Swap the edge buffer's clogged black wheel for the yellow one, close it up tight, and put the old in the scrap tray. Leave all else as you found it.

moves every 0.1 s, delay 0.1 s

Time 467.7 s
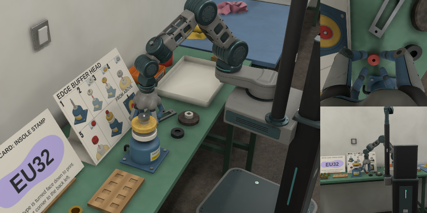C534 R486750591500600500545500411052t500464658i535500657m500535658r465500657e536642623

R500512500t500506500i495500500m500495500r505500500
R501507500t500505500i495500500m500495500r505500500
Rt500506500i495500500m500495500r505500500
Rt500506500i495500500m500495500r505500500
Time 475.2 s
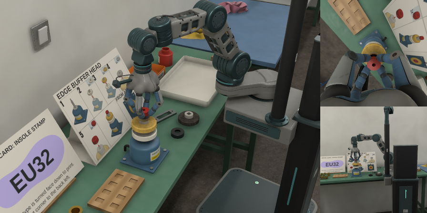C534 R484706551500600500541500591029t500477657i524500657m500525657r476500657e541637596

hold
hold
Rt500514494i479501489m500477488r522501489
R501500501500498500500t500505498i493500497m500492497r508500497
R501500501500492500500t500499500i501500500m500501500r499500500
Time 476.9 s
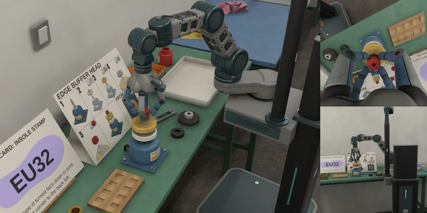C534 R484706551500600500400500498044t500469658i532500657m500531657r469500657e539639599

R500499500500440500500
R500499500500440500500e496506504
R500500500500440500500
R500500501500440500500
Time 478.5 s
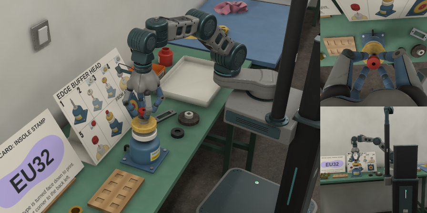C534 R484705551500600500595500530044t500469658i532500657m500531657r469500657e533648603

R500500500500500500500
hold
hold
R500499500500501500500t500505500i496500500m500495500r504500500
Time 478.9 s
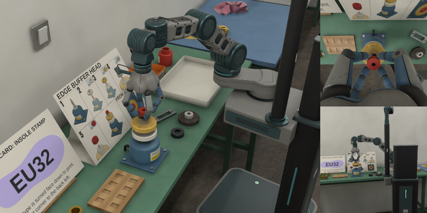C534 R484705551500600500595499532044t500469658i532500657m500531657r469500657e533648603

R501499500500502500500
R501500500500508500500t500505500i496500500m500495500r504500500
R500500501500517500500t500505500i496500500m500495500r504500500e505496499
R500500501500535500500t500501500i496500500m500495500r504500500
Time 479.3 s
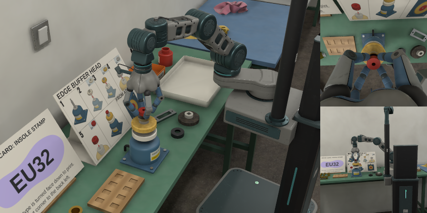C534 R484705551500600500597500524034t500473658i528500657m500526658r473500657e534647603

R500500500500551500500t500500499i496500500m500500499r505500500
R500500500500559500500t500505498i496500498m500495498r504500498e503494498
R500500501500561500500t500511496i489500495m500488495r510500495
R500500500500561500500t500514494i483500492m500481491r517500491
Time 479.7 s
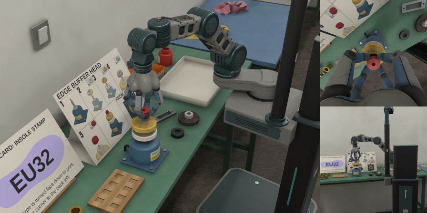C534 R484705551500600500588500452032t500474658i526500657m500525658r474500658e536644602

R500500500500560500500i483500492m500481491r518500491
R500500500500560500500r517500492
R500499500500560500500e503494498
R500499501500560500500
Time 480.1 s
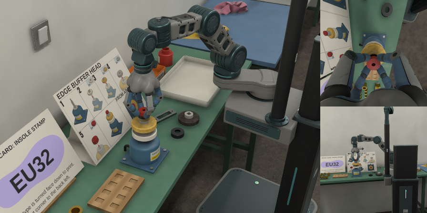C534 R484706551500600500517500401030t500475657i525500657m500524657r475500657e536643601

R501499500500560500500
R501499501500561500500
R500499501500561500500
R500499501500560500500
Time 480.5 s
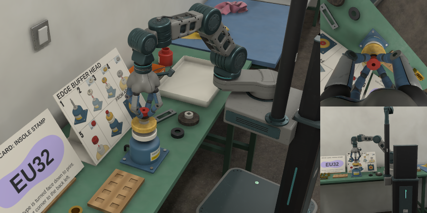C534 R484706551500600500434500425030t500475657i525500657m500524657r475500657e537641600

R501499501500560500500
R501499501499560500500
R501499500499561500500
R501499500500561500500
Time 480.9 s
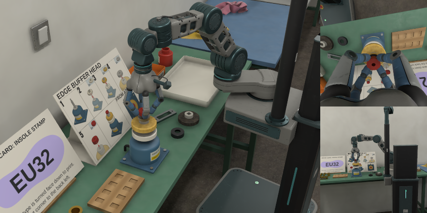C534 R484706551500600500400500493030t500475657i525500657m500524657r475500657e538640600

R501499500500560499500
R501499500500560500500
R501499500500560500500
R501499500500560500500
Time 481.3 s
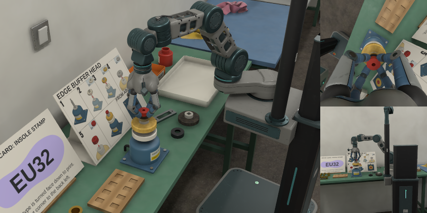C534 R484706551500600500432500574030t500475657i525500657m500524657r475500657e539639599

R501499500500560500500
R501499500500560500500
R501499500500556500500
R501499500500536500500
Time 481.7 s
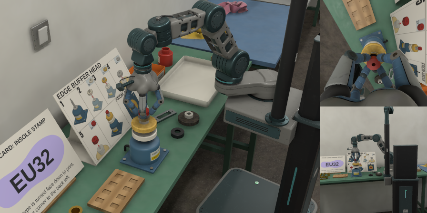C534 R484706551500600500514500599030t500475657i525500657m500524657r475500657e540638597

hold
hold
hold
Rt500506498i492500497m500490496r509500497
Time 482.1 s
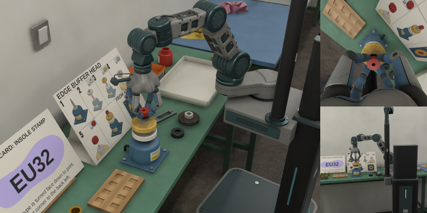C534 R484706551500600500545500589030t500475657i525500657m500524657r475500657e541637596

R501499500500498500500t500499500i499500500m500499500r499500500
R500499500500492500500t500498500i502500500m500502500r498500500
R500500500500483500500t500496500i504500500m500504500r496500500
R500500500500465500500r496500500
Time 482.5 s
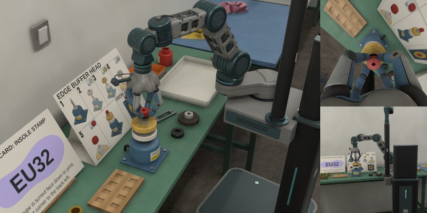C534 R484706551500600500537500593035t500473657i527500657m500527658r473500657e540637596

R500500501500449500500m500503500r498500500
R500500501500441500500t500498500r499500500
R500500501500440500500i501500500m500502500r499500500
R500500500500440500500i501500500
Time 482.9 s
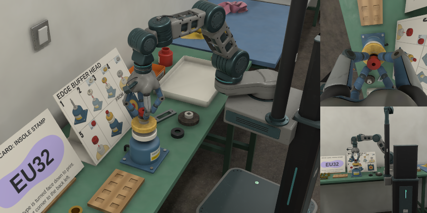C534 R484706551500600500454500589042t500469658i530500657m500530658r470500657e539638598

R500500500500440500500i501500500r499500500
R500500500499439500500i501500500r499500500
R500500500500439500500
R500500501500440500500
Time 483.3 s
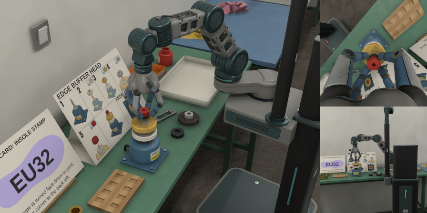C534 R484706551500600500405500530043t500469658i531500657m500531658r469500657e539639599

R500500500500440500500
R500499501500440500500
R500500500500440500500
R500500500500440500500
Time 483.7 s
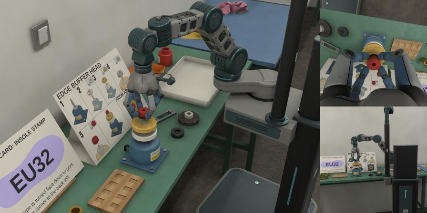C534 R484706552500600500423500436043t500469658i531500657m500531658r469500657e538641600

R500500500501440500500
R500500500500440500500
R501500499500440500500
R500500501500440500500
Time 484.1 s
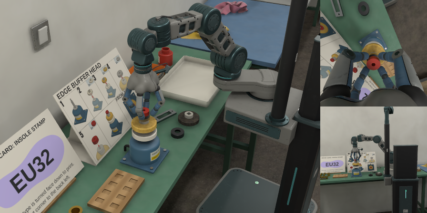C534 R484706551500600500501500400043t500469658i531500657m500531658r469500657e536642601

R500499501500440500500
R500500500500440500500
R500500499500439500500
R500500500500439501500e500505500
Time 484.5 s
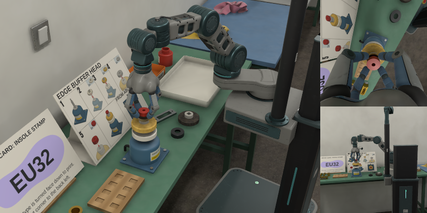C534 R484706551500600500571500430043t500469658i531500657m500531658r469500657e536644602

R500500501500440501500
R501499500500440500500
R500500500500444500500
R500501500500465500500
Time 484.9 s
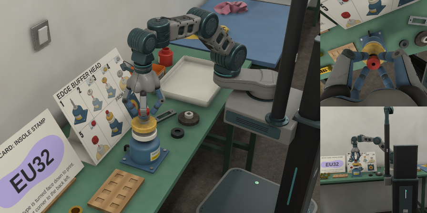C534 R484706551500600500598500521043t500469658i531500657m500531658r469500657e534648603

hold
R501500501500498500500
hold
hold
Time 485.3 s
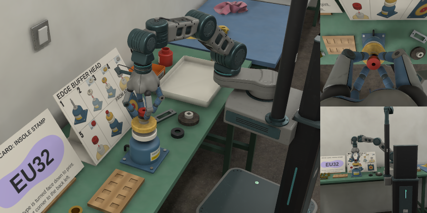C534 R484706551500600500595500532043t500469658i531500657m500531658r469500657e533649603

R500500500500501500500t500505500i495500500m500495500r504500500
R500500499500503500500
R500500500500508500500t500505500i495500500m500495500r504500500
R500500500500517500500i495500500m500495500r505500500e504494498
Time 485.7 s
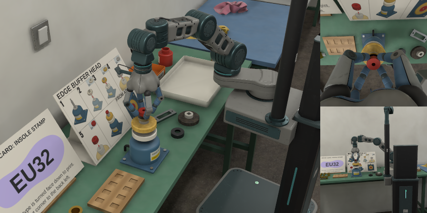C534 R484706551500600500596500529035t500473658i527500657m500527658r472500657e534649603

R501500500500535500500t500500499i501500500m500499500
R500500500500551500500t500504498i496500498m500496498r503500498e505491497
R500500501500559500500t500509497i489500495m500489495r509500496
R500499500500560500500t500513495i482500492m500482492r516500492
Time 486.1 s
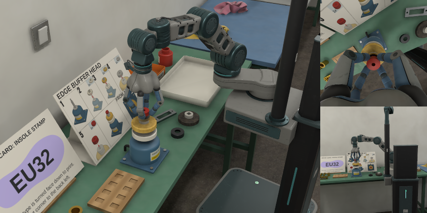C534 R484706551500600500596500473033t500474657i526500657m500526658r474500657e535646602

R500499500500560500500t500513495i481500492m500481491r517500492
R500499500500561500500i482500492e502494498
R500499500500561500500
R500499500500560500500
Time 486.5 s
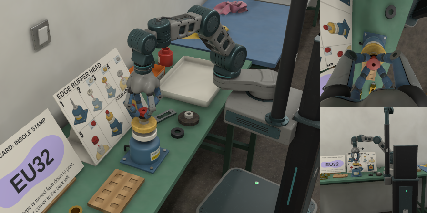C534 R484706551500600500538500408031t500475657i525500657m500525657r475500657e536644602

R500499501500560500500
R500499501500560500500
R501499501500561500500
R501499500500561500500
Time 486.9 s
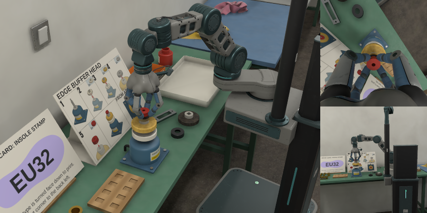C534 R484706551500600500453500412031t500475657i525500657m500525657r475500657e537642601

R501499500500560500500
R501499501500560500500
R501499501500560500500
R501499501500560500500
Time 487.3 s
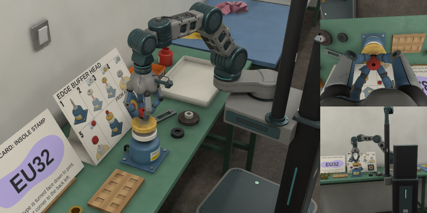C534 R484706551500600500400500493031t500475657i525500657m500525657r475500657e538640600

R501499501500560500500
R501499501500561500500
R501499500500561500500
R501499500500560500500
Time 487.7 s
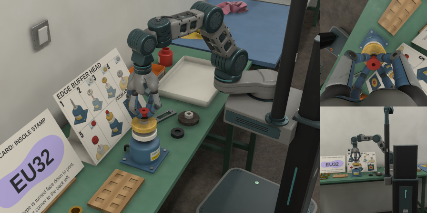C534 R484706551500600500425500566031t500475657i525500657m500525657r475500657e538639599

R501499500500560500500
R501499500500560500500
R501499500500560500500
R501499500500556500500
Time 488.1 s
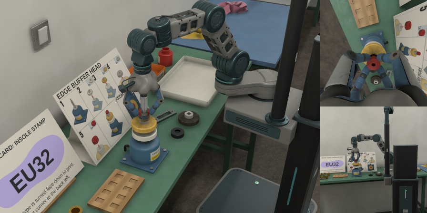C534 R484706551501600500503500600031t500475657i525500657m500525657r475500657e540638597

R501499500500536500500
hold
hold
hold
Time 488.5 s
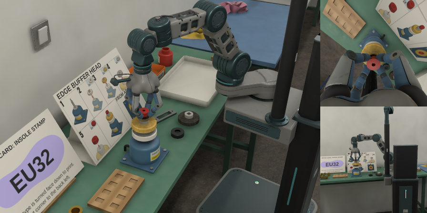C534 R484706551500600500545500589031t500475657i525500657m500525657r475500657e541637596

Rt500506497i491500496m500491496r508500496
R501499500500498500500t500499500i499500500m500499500r499500500
R501499500500492500500t500498500i502500500m500502500r498500500
R500499500500483500500t500496500i504500500m500504500r496500500
R500499500500465500500
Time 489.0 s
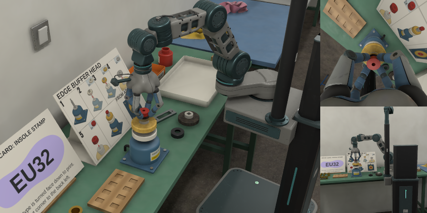C534 R484706551500600500537500593035t500473657i527500658m500526658r473500657e541637596

R500500500500449500500m500503500r498500500
R500500501500441500500t500499500m500502500r499500500
R500500501500440500500t500499500i501500500
R500500501500440500500i501500500m500501500r499500501
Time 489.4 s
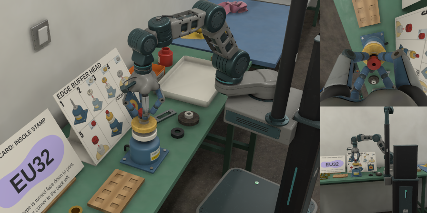C534 R484706551500600500475500597041t500470657i529500657m500530658r471500657e540638597

R500500500500440500500
R500500500500439500500
R500500500500439500500
R500500500500440500500
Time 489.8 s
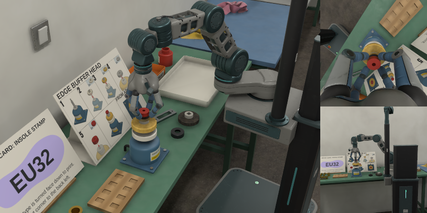C534 R484706551500600500409500541042t500469657i530500657m500530658r470500658e539639599

R500500500500440500500
R500500500500440500500
R500500501500440500500
R500500500500440500500e496507504
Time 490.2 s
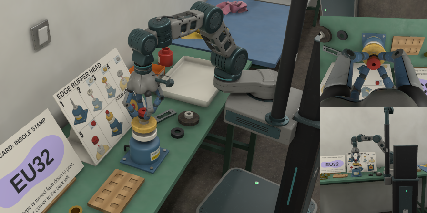C534 R484706551500600500416500445042t500469657i530500657m500530658r470500658e538640600

R500499500500440500500
R500500501500440500500
R501500500500440500500
R501500500500439500500
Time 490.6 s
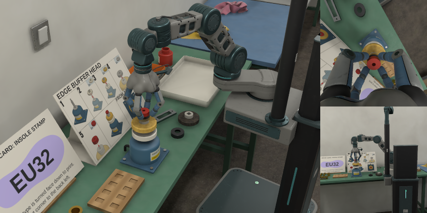C534 R484706552500600500490500400042t500469657i530500657m500530658r470500658e536643602

R500500500500440500500
R500500500500440500500e498504501
R500500500500440500500
R500499500500440501500e500503500
